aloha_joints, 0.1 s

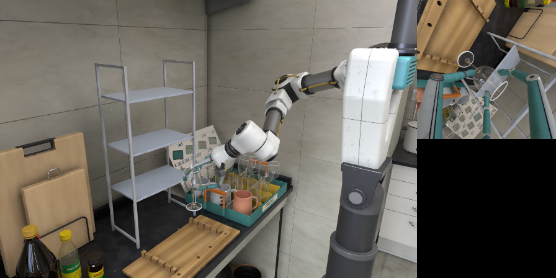R joints 75 19 -119 120 14 -84 113, 538 69 263, 71 10 -70, 69 10 72, 61, tips 0 -36 199, 32 19 199, -32 19 199. Torso joints 547. Base. Camera -143 823 746, 60 -74 -31, -77 -63 1
[1.311, 0.339, -2.086, 2.091, 0.243, -1.468, 1.969, 0.35, 0.000, -0.036, 0.199, 0.032, 0.019, 0.199, -0.032, 0.019, 0.199, 0.547, 0.000, 0.000, 0.000]

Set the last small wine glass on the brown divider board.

[1.211, 0.289, -2.141, 1.948, 0.159, -1.404, 2.009, 0.26, 0.000, -0.026, 0.197, 0.017, 0.012, 0.196, -0.018, 0.013, 0.196, 0.548, 0.000, 0.000, 0.000]
